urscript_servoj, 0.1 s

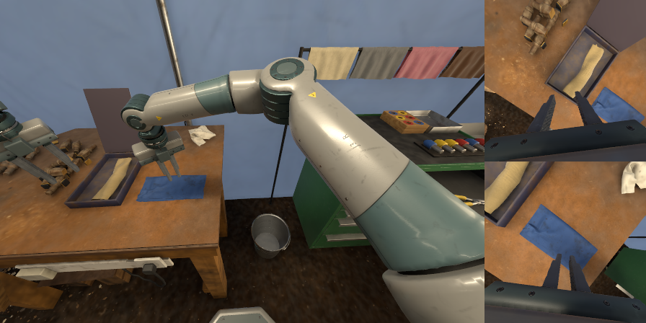R joints 105 -13 -104 76 -80 76 57, 565 224 149, 14 1 -99, 50 -86 6, 20. L joints 116 79 -105 106 -87 91 -109, 529 539 211, 14 0 -99, 70 -71 10, 50. Torso joints 712. Base. Head -3 42. Camera 139 0 592, 74 -4 -67, -5 -100 0
servoj([1.8260, -0.2319, -1.8113, 1.3269, -1.3938, 1.3266, 0.9993]) # right
rq_move(215) # right
servoj([2.0228, 1.3773, -1.8394, 1.8423, -1.5111, 1.5864, -1.8987]) # left
rq_move(155) # left
set_torso([0.712])
set_base([0.000, 0.000, 0.0000])
set_head([-0.0525, 0.7344])

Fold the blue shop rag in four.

servoj([1.8235, -0.2342, -1.8137, 1.3229, -1.3951, 1.3230, 1.0161]) # right
servoj([2.0225, 1.3772, -1.8396, 1.8426, -1.5124, 1.5863, -1.8977]) # left
set_base([0.000, 0.000, 0.0002])
